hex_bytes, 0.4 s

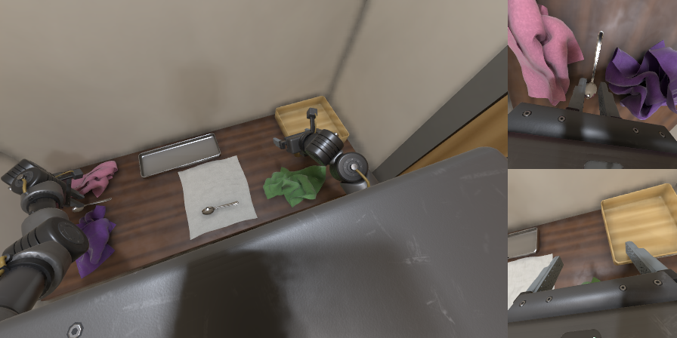R 132 633 454, -24 70 67, 94 0 33, 110. L -628 764 266, 0 100 0, 31 0 -95, 22. Base. Camera 820, 0 89 46, 100 0 0

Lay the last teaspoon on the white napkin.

8008008008008008000008168088428008017C8D78800800800
